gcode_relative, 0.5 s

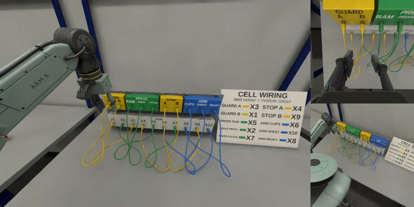R 607 261 260, 28 1 -96, 2 -100 -1, 49. Base. Camera 247 11 481, 88 11 -46, 12 -99 0

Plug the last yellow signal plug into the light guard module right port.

G91 G1 X-82.2 Y-2.2 Z16.1 A0.1 B-4.3 C0.2 S70.2
